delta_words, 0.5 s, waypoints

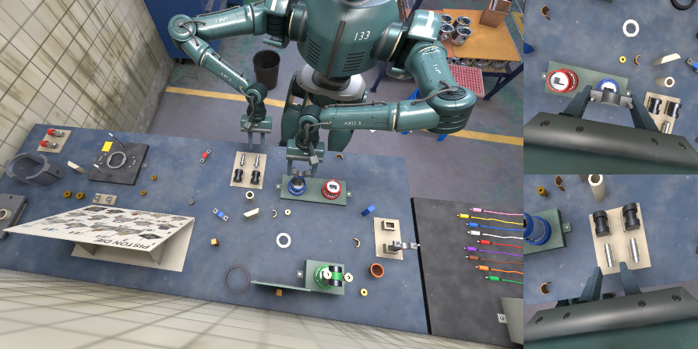R -51 792 482, -5 91 -41, -99 -1 10, 32. L 104 720 331, -4 94 -33, -99 0 13, 66. Base. Camera 1697, -3 91 41, 100 4 0

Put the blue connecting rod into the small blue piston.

R right 0 tipaway 0 L down 12 tipaway 0 close 12 B500500500
